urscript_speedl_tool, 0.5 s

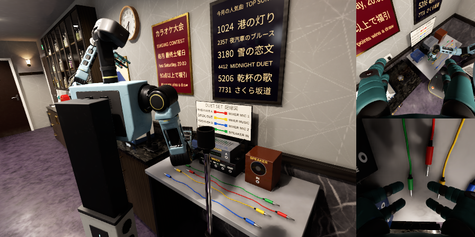R 9 606 1050, -7 99 10, -70 2 -71, 38, tips 19 -27 111, 19 27 111, -19 27 111, -19 -27 111. L -358 -46 1263, 75 66 1, 1 0 -100, 112, tips 19 66 131, 19 -66 131, -19 -66 131, -19 66 131. Base. Camera 651, -2 28 96, 100 8 0

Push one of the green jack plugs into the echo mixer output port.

speedl(in_tool([0.005, 0.001, 0.000, 0.00, 0.02, 0.00]), a=5) # right
rq_move(168) # right
set_thumb([0.000, 0.000, 0.000]) # right
set_index([0.000, 0.000, 0.000]) # right
set_middle([0.000, 0.000, 0.000]) # right
set_ring([0.000, 0.000, 0.000]) # right
speedl(in_tool([0.000, 0.001, 0.000, 0.00, 0.00, 0.00]), a=5) # left
rq_move(0) # left
set_thumb([0.000, 0.000, 0.000]) # left
set_index([0.000, 0.000, 0.000]) # left
set_middle([0.000, 0.000, 0.000]) # left
set_ring([0.000, 0.000, 0.000]) # left
set_base([0.000, 0.000, 0.000])
